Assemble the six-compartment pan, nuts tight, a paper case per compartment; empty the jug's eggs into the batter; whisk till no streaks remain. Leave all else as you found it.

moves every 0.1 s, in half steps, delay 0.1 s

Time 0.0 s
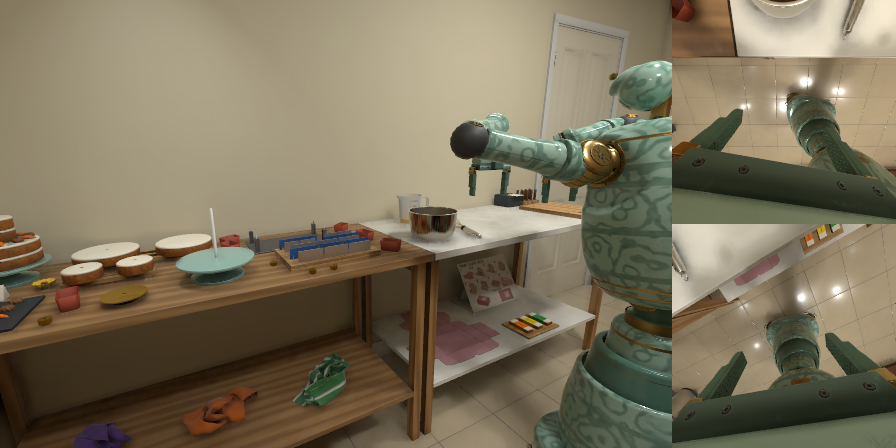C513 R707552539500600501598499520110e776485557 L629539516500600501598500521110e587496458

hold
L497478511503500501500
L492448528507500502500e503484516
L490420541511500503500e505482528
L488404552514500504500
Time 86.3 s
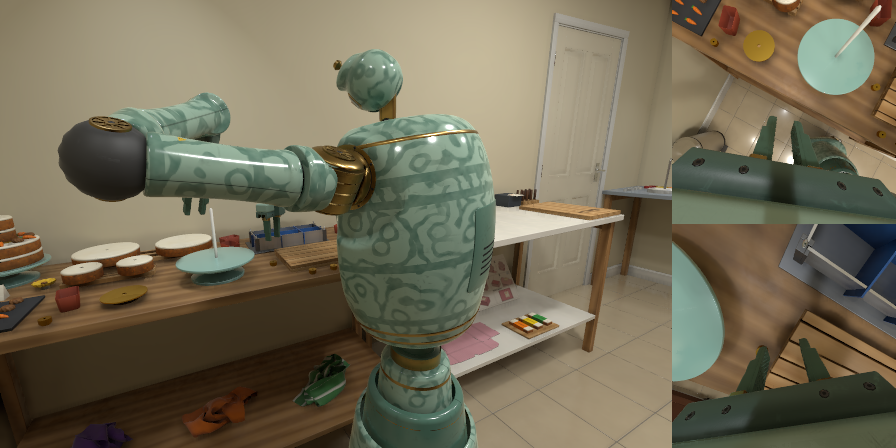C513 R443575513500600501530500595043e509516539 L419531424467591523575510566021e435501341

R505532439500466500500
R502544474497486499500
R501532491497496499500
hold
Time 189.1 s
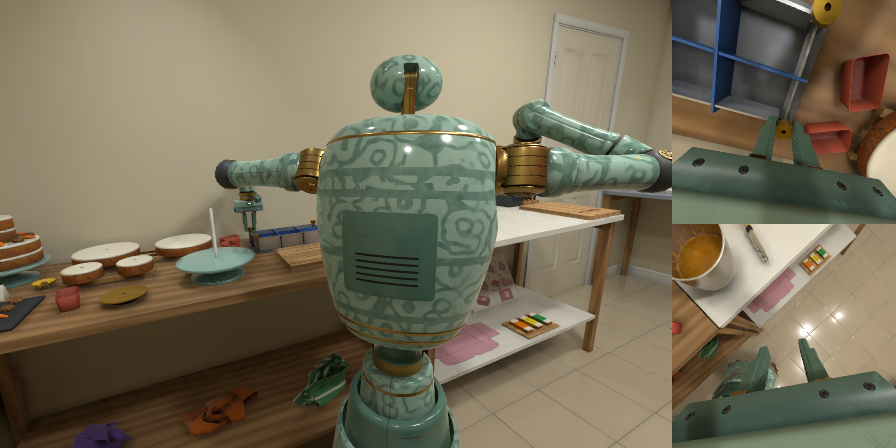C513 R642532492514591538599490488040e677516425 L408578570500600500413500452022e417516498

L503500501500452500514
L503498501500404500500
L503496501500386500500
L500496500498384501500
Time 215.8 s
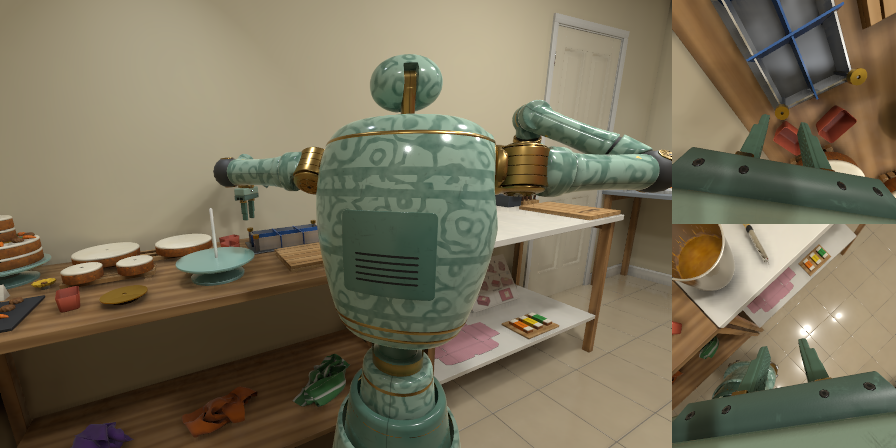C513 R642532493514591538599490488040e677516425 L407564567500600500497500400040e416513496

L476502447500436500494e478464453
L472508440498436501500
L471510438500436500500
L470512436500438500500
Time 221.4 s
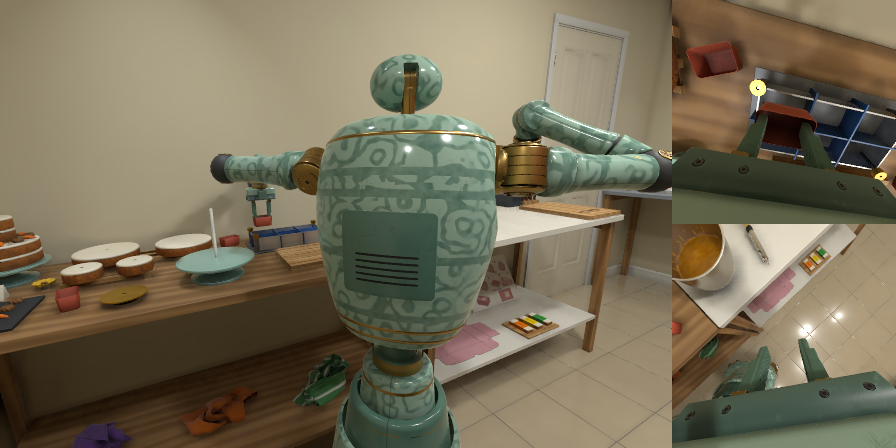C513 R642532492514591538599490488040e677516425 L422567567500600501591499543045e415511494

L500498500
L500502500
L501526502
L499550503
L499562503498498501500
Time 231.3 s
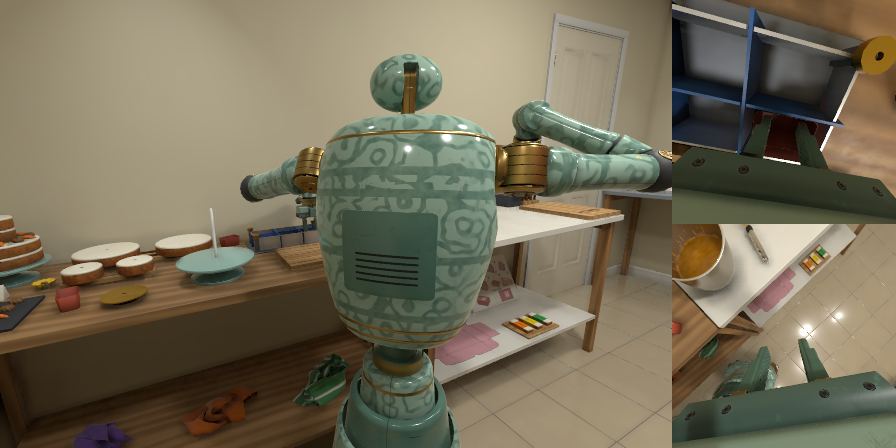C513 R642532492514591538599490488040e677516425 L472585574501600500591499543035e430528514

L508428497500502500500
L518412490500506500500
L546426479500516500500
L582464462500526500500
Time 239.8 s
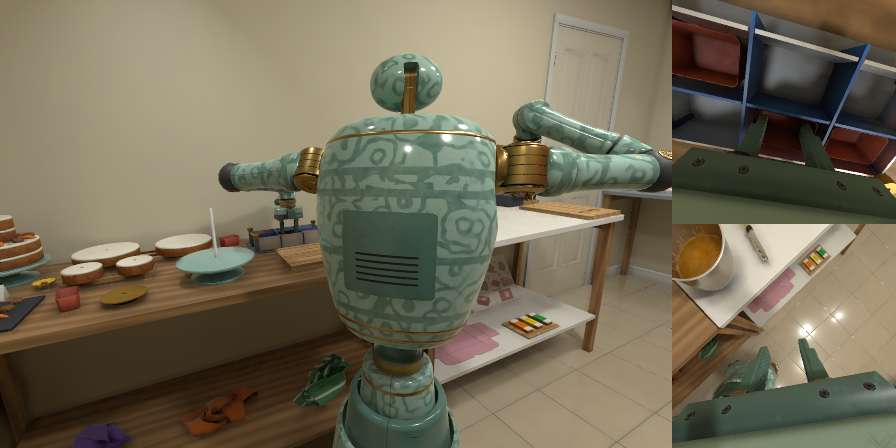C513 R642532492514591538599490488040e677516425 L450586564500600500590500543045e418518500

hold
hold
hold
L500486500
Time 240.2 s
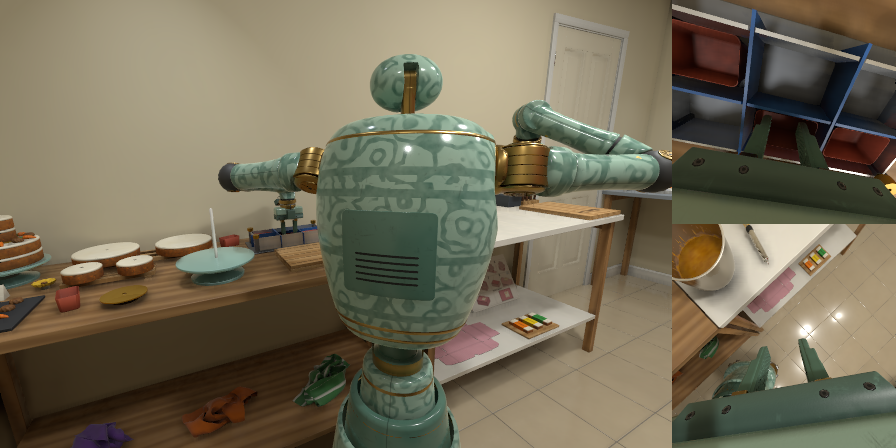C513 R642532492514591538599490488040e677516425 L450586564500600500590500543035e418518500

L500462500
L498436501
L494418500
L468426500503494503500
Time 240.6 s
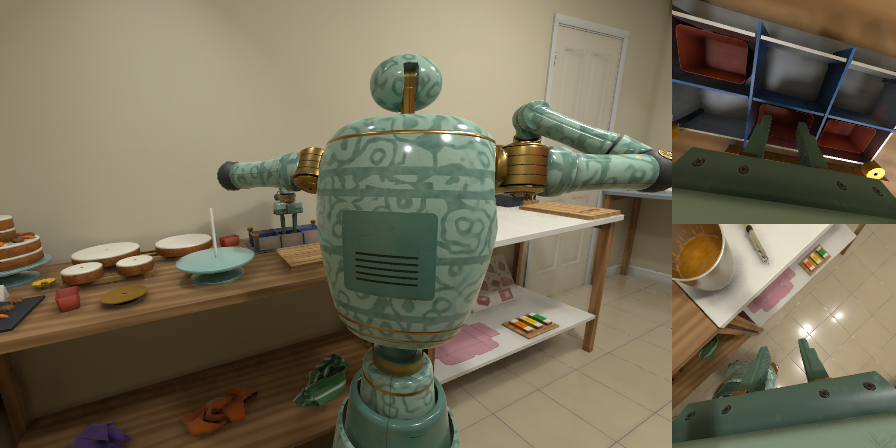C513 R642532492514591538599490488040e677516425 L450576564500600500590500543035e417516499

L429456500506486504500
L401482499508482506500
L390494498509480508500
L388498499509480508500
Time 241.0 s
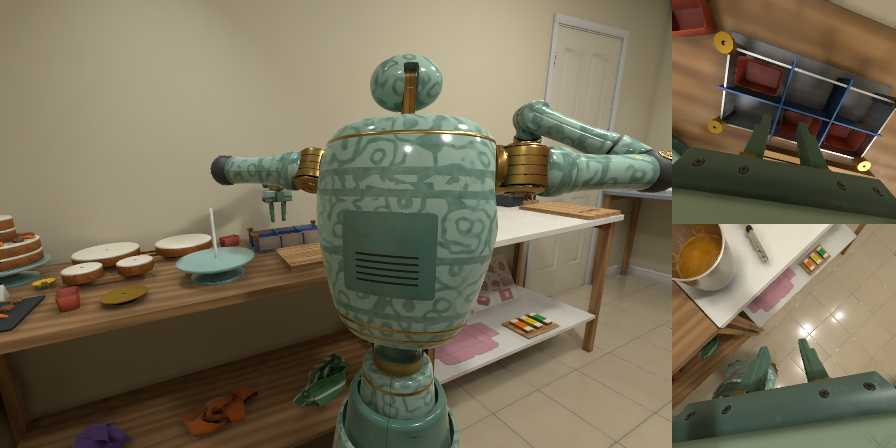C513 R641532492514591538599490488040e677516425 L434568564497600505585500552035e414510491

L386500500509478508500
L388500499509478508500
L388498499511480507500
L392502500509480508500e496500489
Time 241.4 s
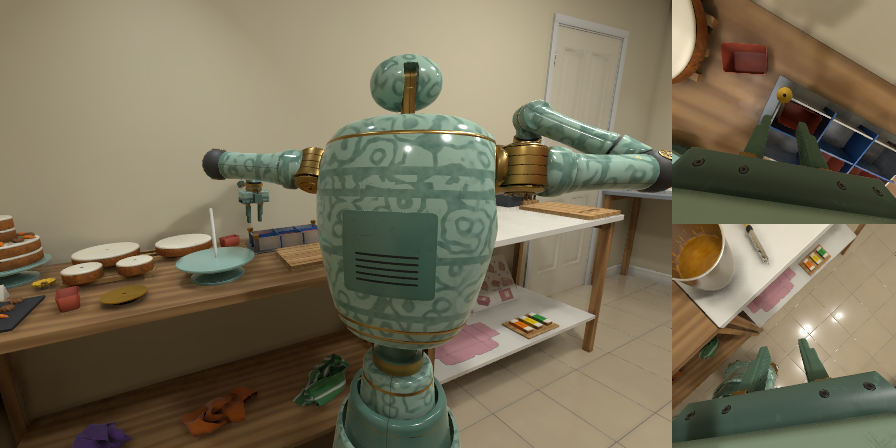C513 R642532492514591538599490488040e677516425 L409568564491599510576501565035e412506486

L394510499509480508500e498506494
L418524502508486506500e500508500
L454542501504492505500
L484540501
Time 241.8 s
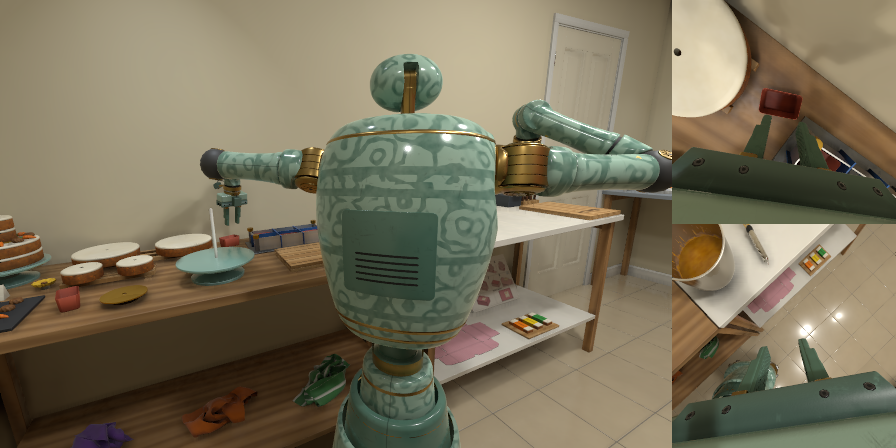C513 R641532492514591538599490488040e677516425 L389572564485598514567499574035e412508486

L496520501
hold
hold
hold
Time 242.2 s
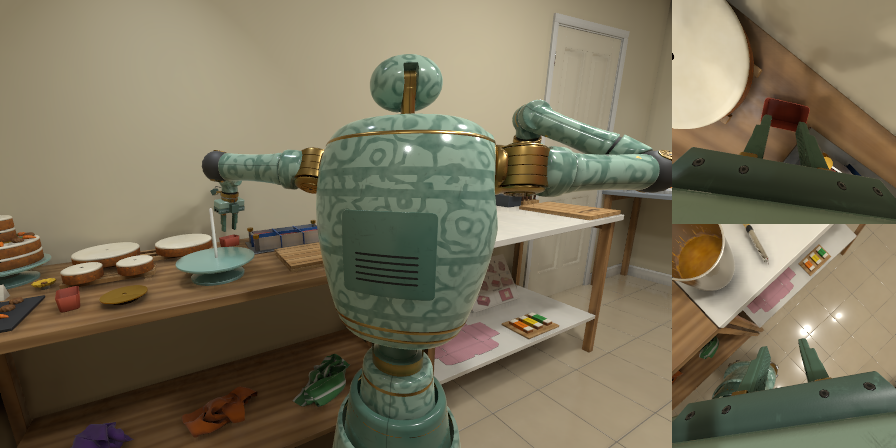C513 R642532492514591538599490488040e677516425 L388576564484598514566500575035e412509487

hold
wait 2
L497524505
L493546511
L492550509
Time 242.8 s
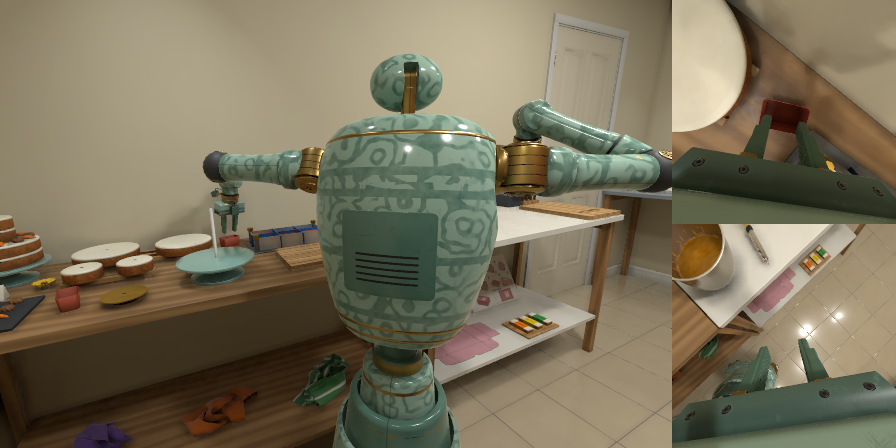C513 R642532492514591538599490488040e677516425 L387581565484598514566500575035e413511489

L494540506502498499500
L494524502
L498508501500500500511
L500502500
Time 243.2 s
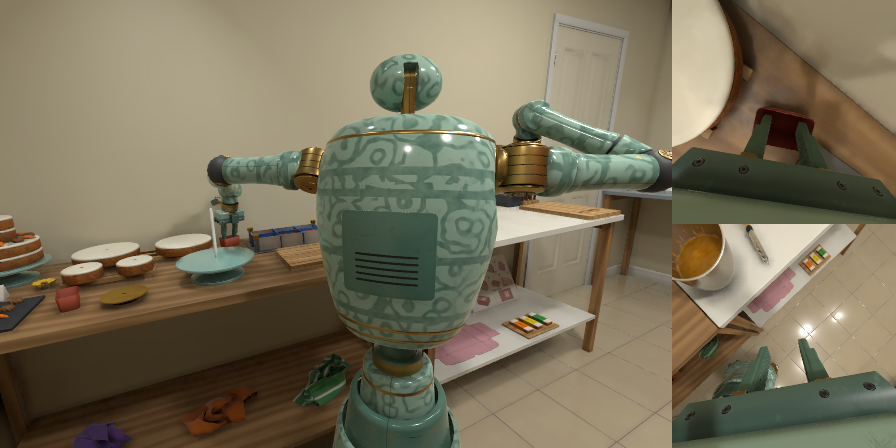C513 R642532492514591538599490488040e677516425 L386587566484598514566500575045e414513492

hold
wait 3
L499486498
L499468498
L500442500
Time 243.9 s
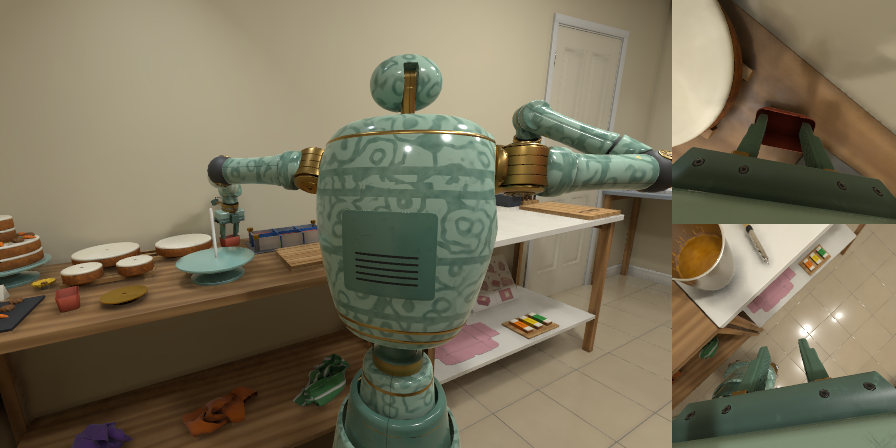C513 R642532492514591538599490488040e677516425 L386584566484598514566500575045e413512491

L504424501
L518412504500504500500
L540414508500508500500
L570442515500514500500
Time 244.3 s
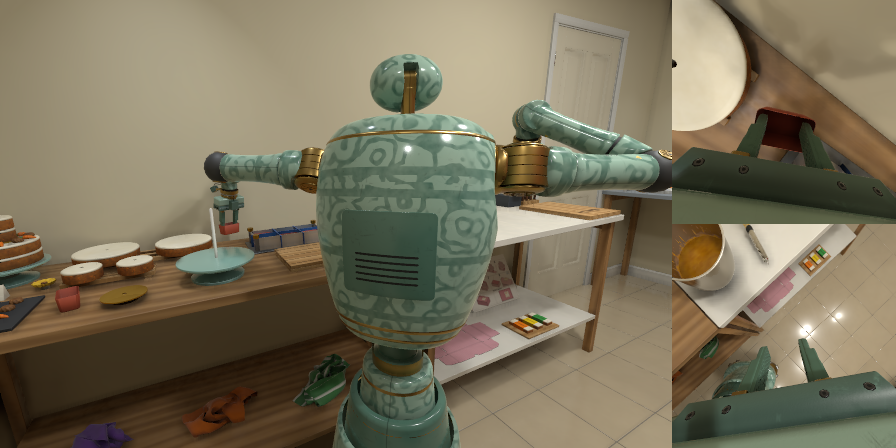C513 R642532492514591538599490488040e677516425 L389568567485598515567500574045e412508488

L597476520500520500500
L611494524499524498500
L613498524499524498500
L613498524499522498500
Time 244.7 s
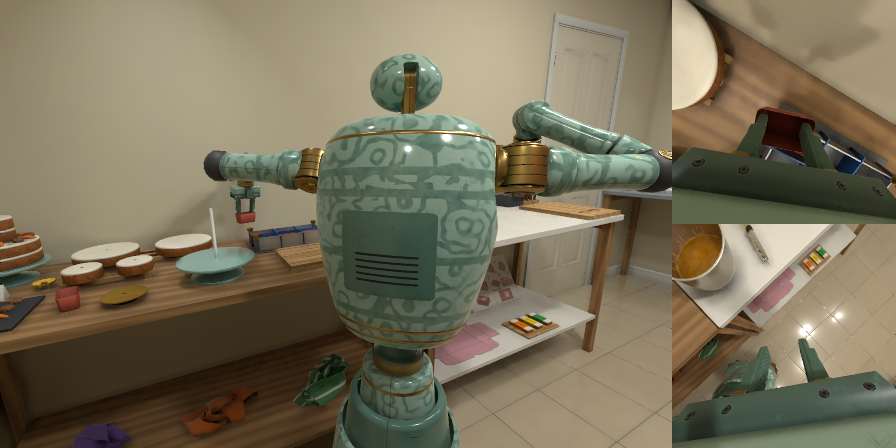C513 R642532492514591538599490488040e677516425 L410562571487598517578500563045e413509490

L613498522499522498500
L609498523499522498500
L604500522500522500500
L576514515500516500500
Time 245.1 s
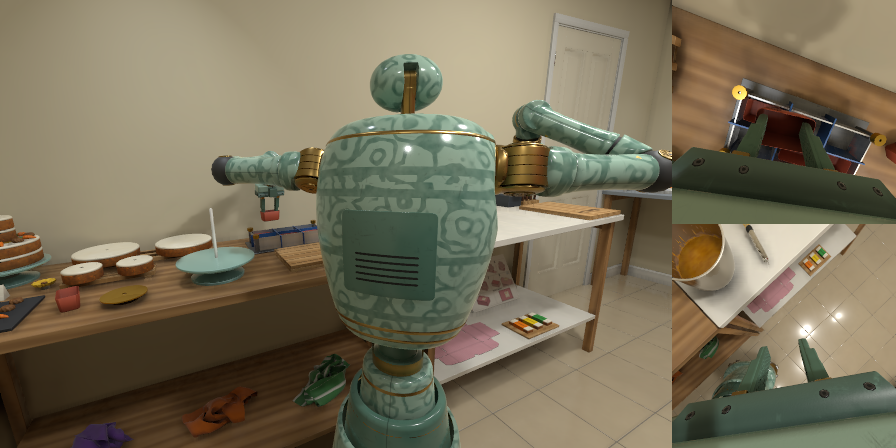C513 R642532492514591538599489488040e677516425 L434562577490598518587500549045e417515499

L547528508499510498500
L522522501
L506508500
hold
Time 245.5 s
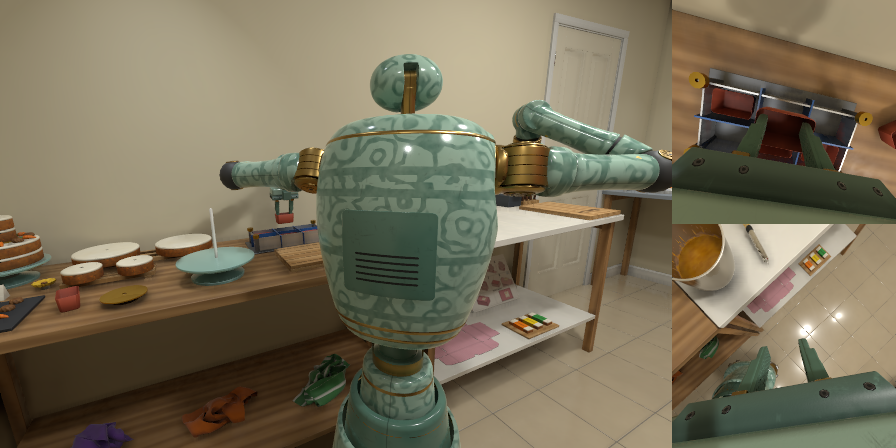C513 R642532492514591538599490488040e677516425 L444566578492598519590499543045e419517502

hold
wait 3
L498498501
hold
hold
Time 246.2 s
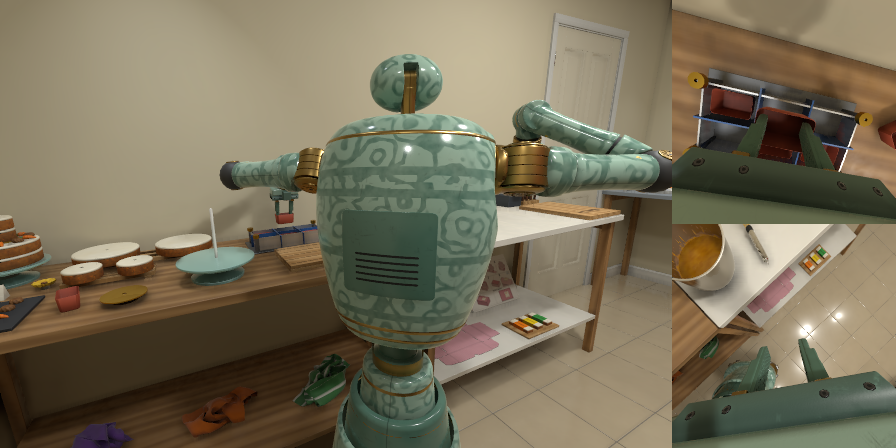C513 R642532492514591538599490488040e677516425 L443566579492598519590499543045e419517502

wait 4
L500526500501500502500
L498552501
L498562501
L499560498
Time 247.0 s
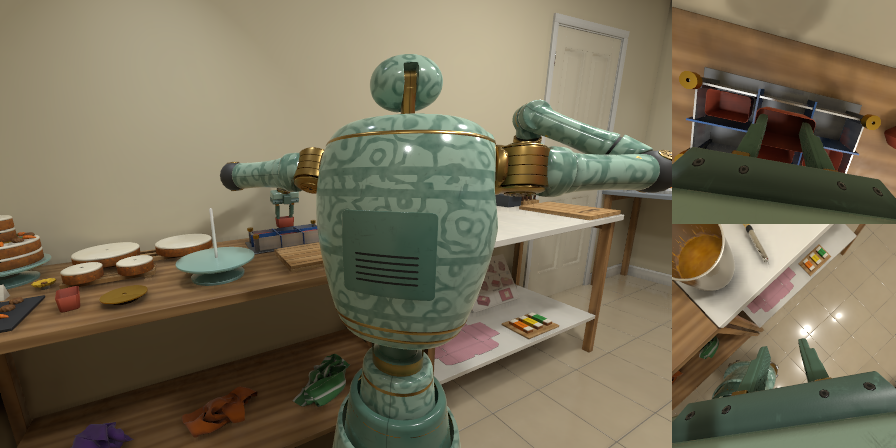C513 R642532492514591538599490488040e677516425 L443574579491598519590500543045e419518502

L501548497502498499500
L501538497
L500528500500500500500
L500518500
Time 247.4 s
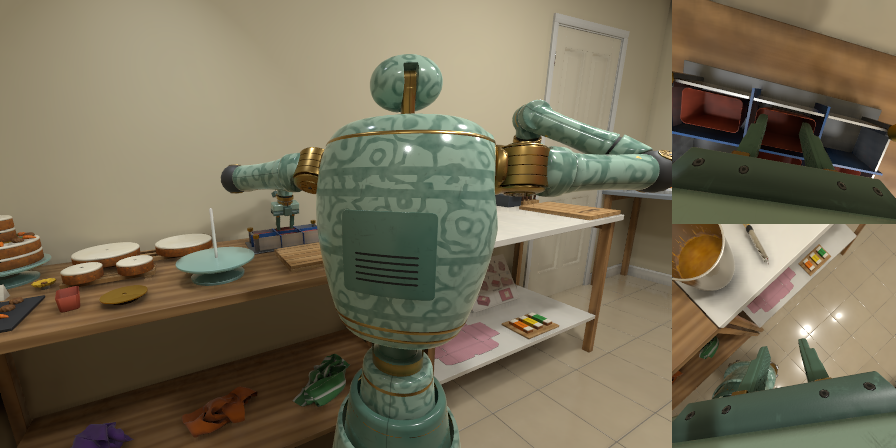C513 R642532492514591538599490488040e677516425 L443584579491598519590500544045e420520502

L500508500
L499502498
hold
hold
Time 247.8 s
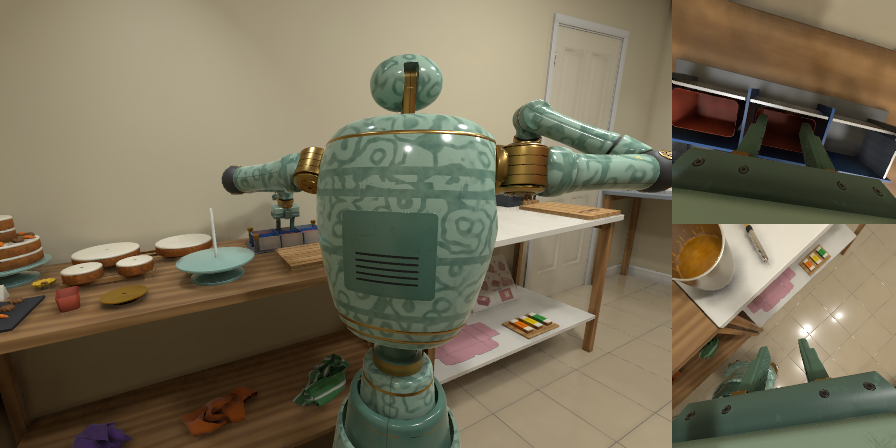C513 R642532492514591538599490488040e677516425 L443585579491598519590500544045e420521502

L499502498500500500490
hold
hold
hold
L501484497
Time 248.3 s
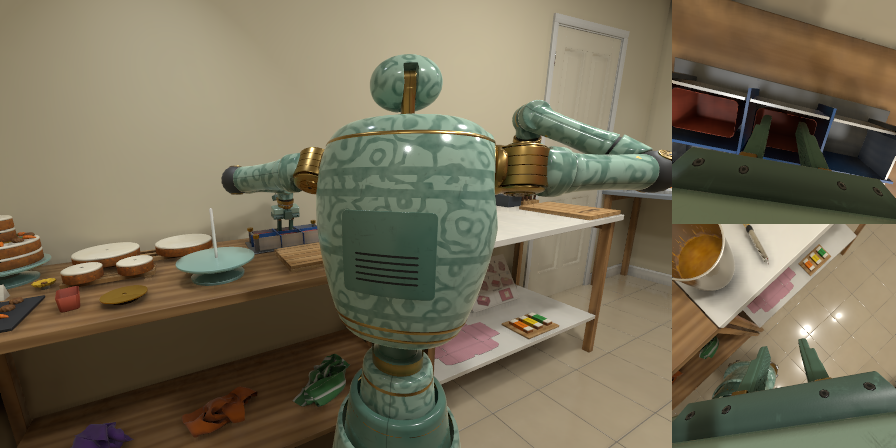C513 R642532492514591538599490488040e677516425 L443586579491598519590500544035e420521502

L502460493
L506434494500502500500
L511416501500504500500
L533426517502514499473e510492518
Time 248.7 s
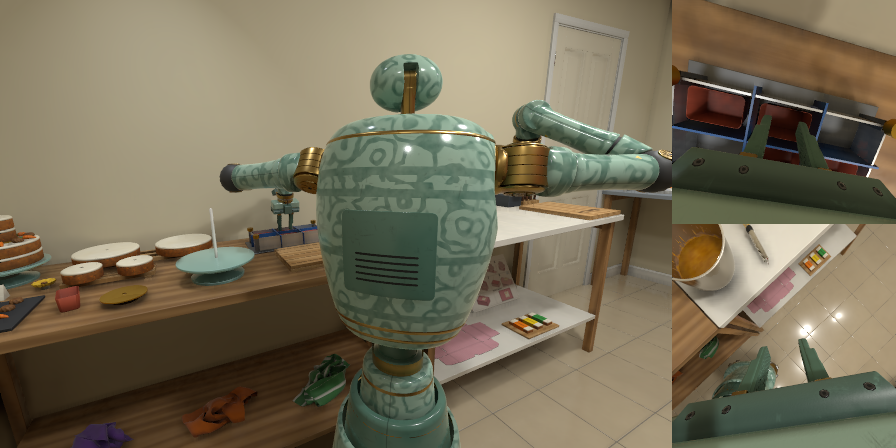C513 R642532492514591538599490488040e677516425 L444575578491598519590500543035e419518501

L569460536506530500500
L595486551508542499500
L602500555508548499500
L605502556510548499500
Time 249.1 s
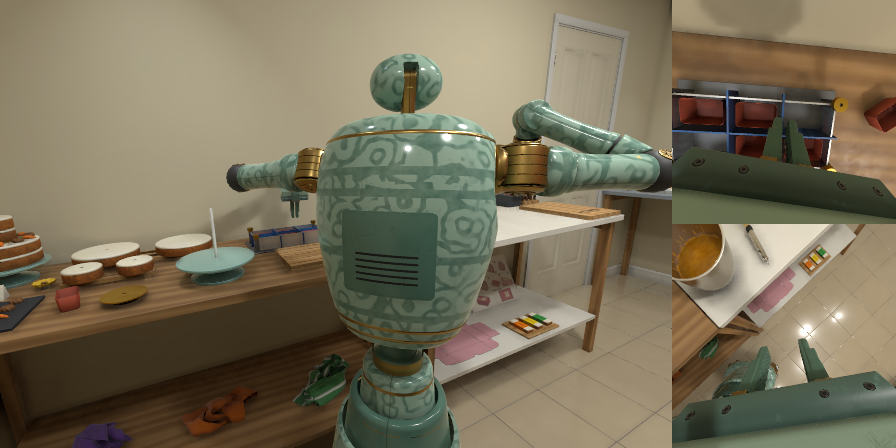C513 R642532492514591538599490488040e677516425 L460567586497597525598498519007e427522511

L604502554511546501500
L606502553511548501500
L604502552510548499500
L602506553510546499500
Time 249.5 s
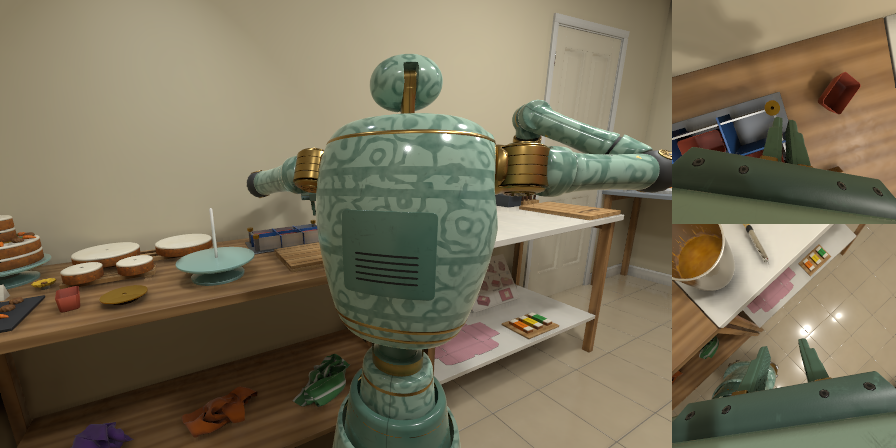C513 R642532492514591538599489488040e677516425 L483568598507595531599498483007e440528523

L597510550510544499500
L576524538508534499500
L542542524504518501500
L516542511
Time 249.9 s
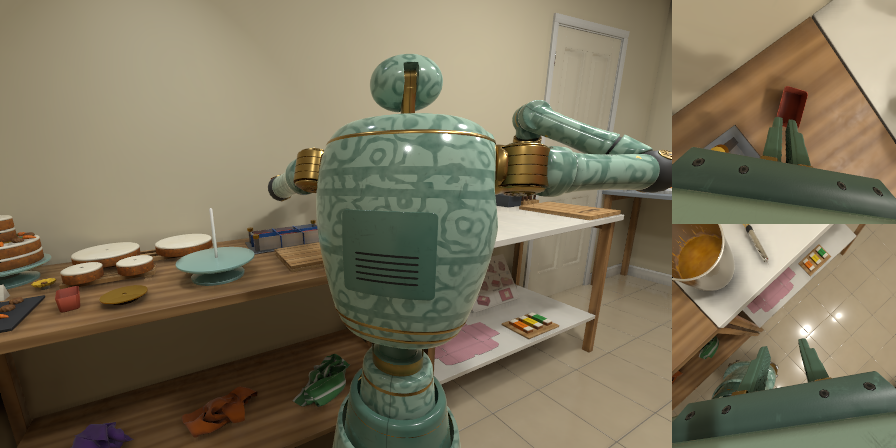C513 R642532492514591538599490488040e677516425 L501572608516593533590500456007e454532530

L503522503502502499500
hold
L497500499
hold
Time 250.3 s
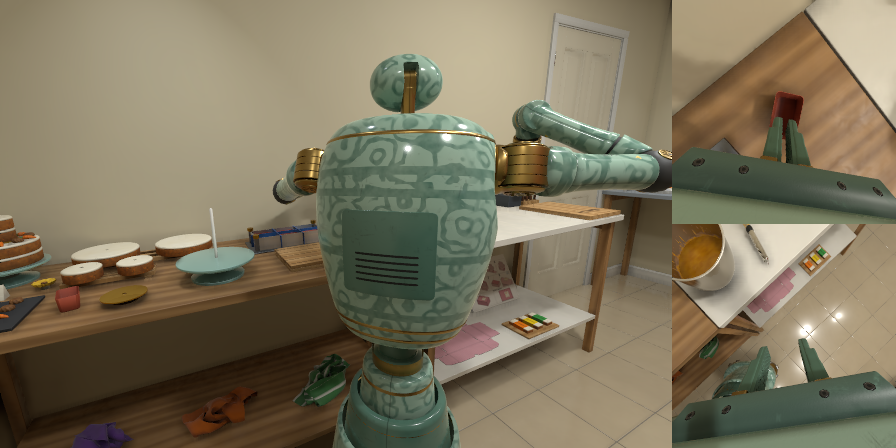C513 R642532492514591538599490488040e677516425 L502576609517593533589500454007e454534529

hold
hold
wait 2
L507520508500498500500
L514542516
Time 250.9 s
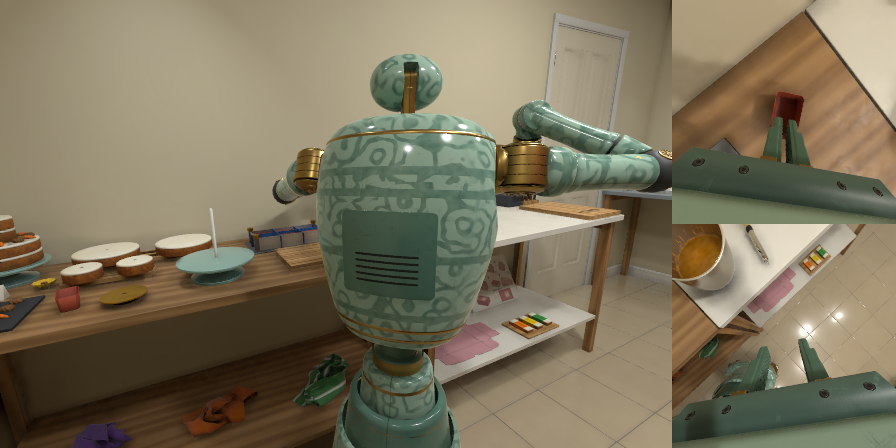C513 R642532492514591538599490488040e677516425 L502577609517593534589500455007e455535530

L514546516
L509538514
L503520508
L501506502502500499512
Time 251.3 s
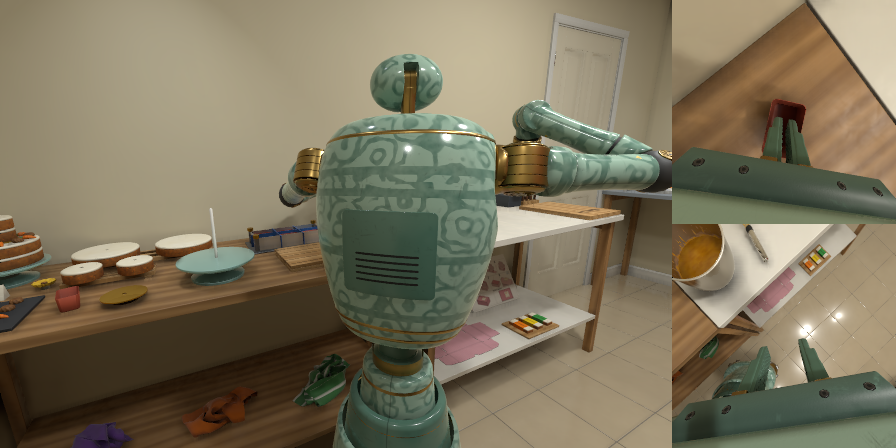C513 R642532492514591538599490488040e677516425 L505586613517593533589500455007e460538531

L500502500
hold
hold
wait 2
L499486498
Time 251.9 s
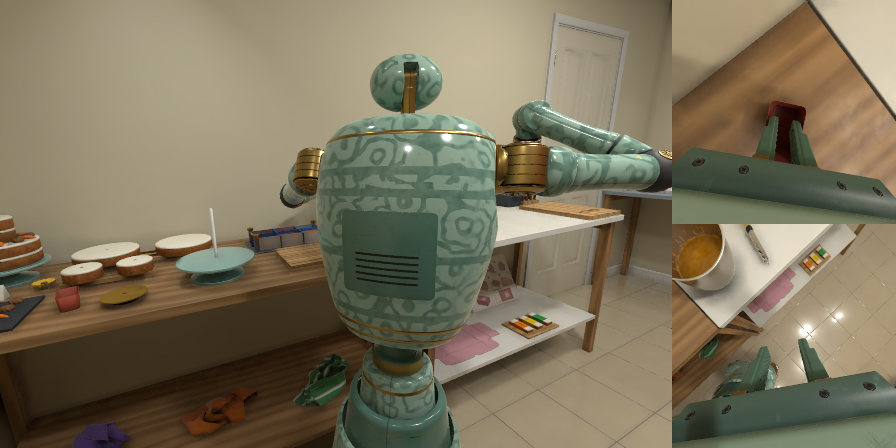C513 R642532492514591538599490488040e677516425 L505586613517593534589501455018e460538531

L499466498e493480504
L500438500
L497420497
L482410489500508500500
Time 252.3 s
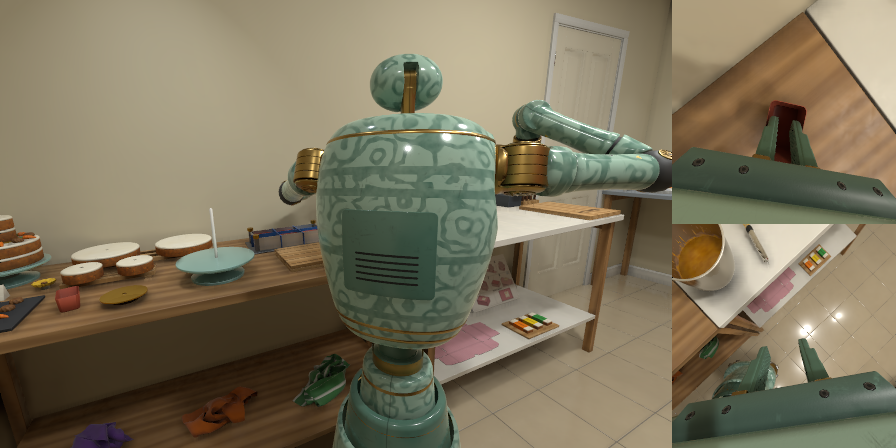C513 R642532492514591538599490488040e677516425 L505577613517593534589500455018e458532532

L463414477500518500500
L434442459497532499500
L410476445498542501500
L402494440500548500500
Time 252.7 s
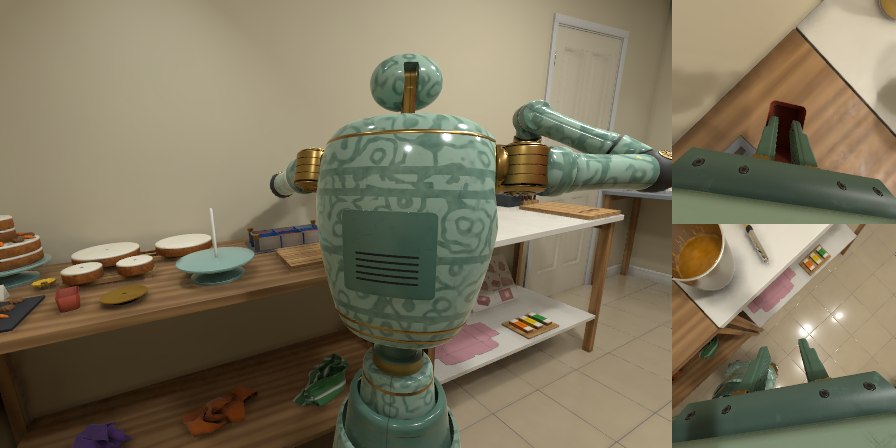C513 R642532492514591538599490488040e677516425 L494562606522593530580500440018e444528526

L401496438499548498500
L403494437497548499500
L409498442498544501500
L434514459498532501500
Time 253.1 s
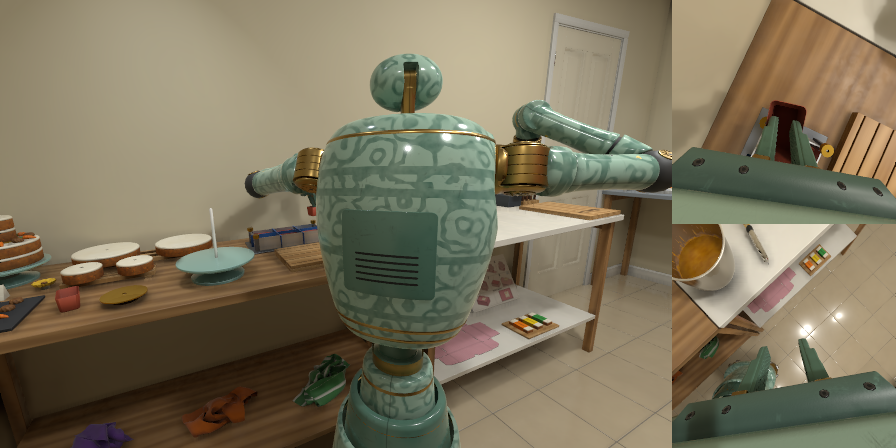C513 R642532492514591538599490488040e677516425 L473561593532592521555500416018e429524513

L458528474500520500500
L481522487500510500500
hold
hold
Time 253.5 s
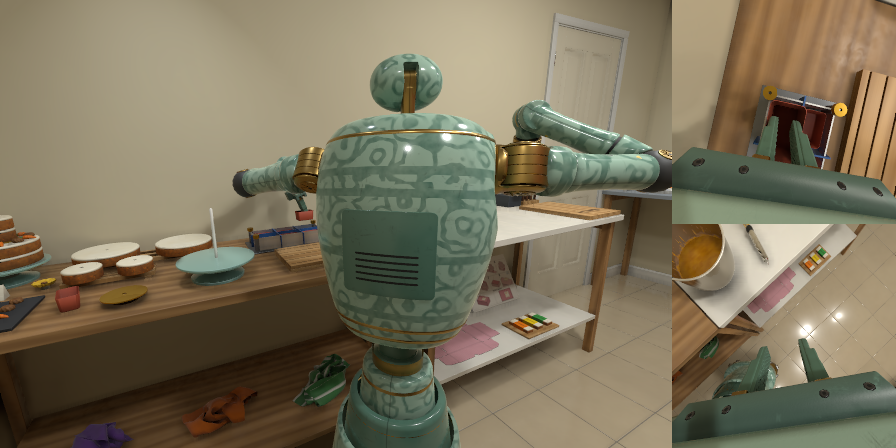C513 R642532492514591538599490488040e677516425 L466566588534592517543501410018e426524510

L500500500
hold
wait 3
L504524501
L509550501500502500500
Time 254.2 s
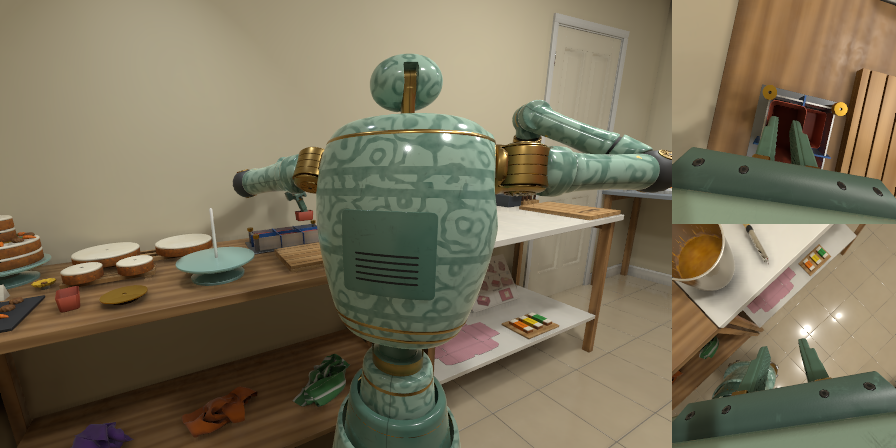C513 R642532492514591538599490488040e677516425 L466566588534593517543501410018e426525510

L506562500
L502560499
L499550498
L499538498
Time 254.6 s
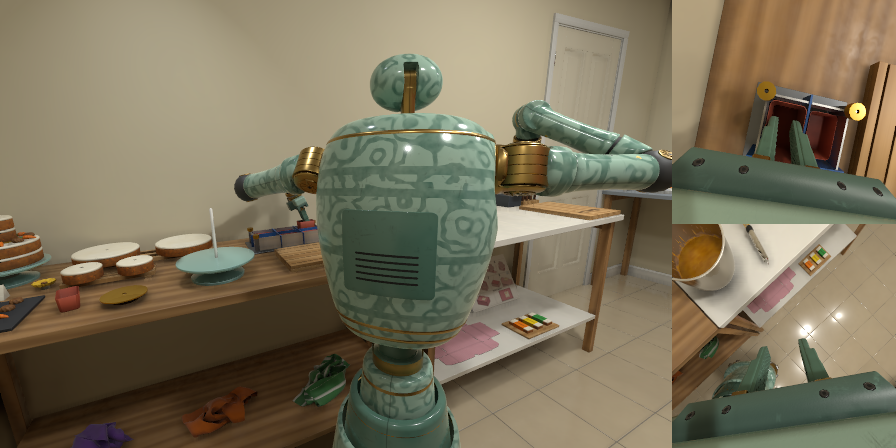C513 R642532492514591538599490488040e677516425 L467579589534593516542500409018e427529510

L499528498
L499520498
L500510500
L500502500
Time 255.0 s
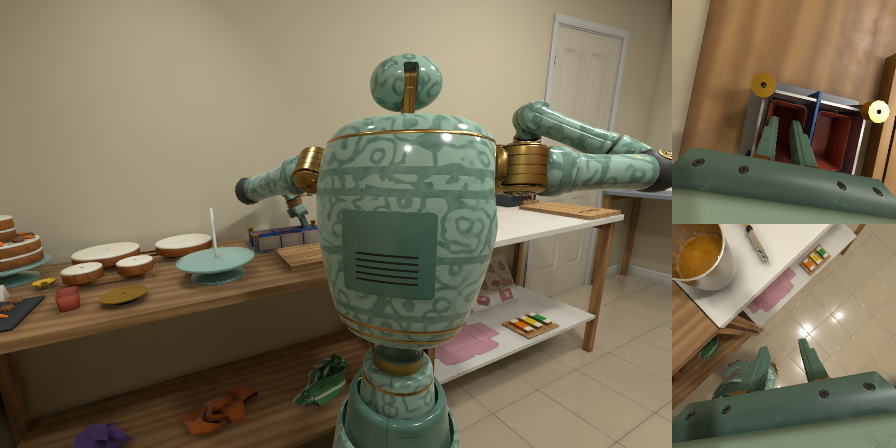C513 R642532492514591538599490488040e677516425 L467585588534593517542501409017e427531510

hold
hold
L500500500500500500491
hold
hold
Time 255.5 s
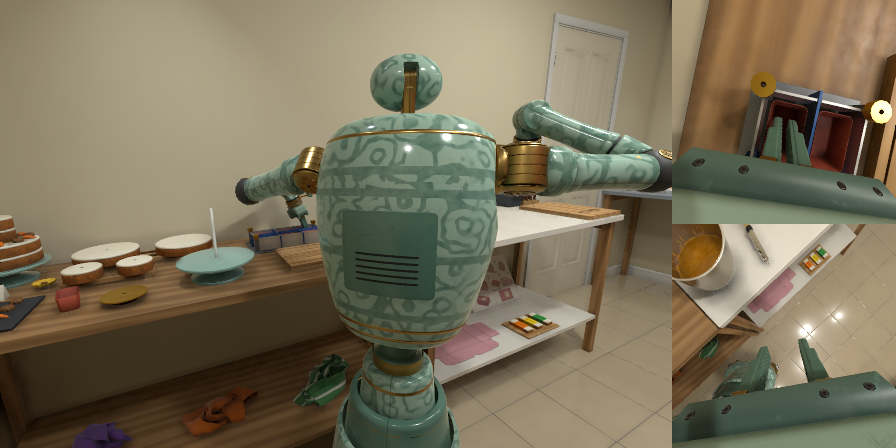C513 R642532492514591538599490488040e677516425 L467585589534593517542501409007e427531510

hold
L495484497
L487460494
L484434489498498501500
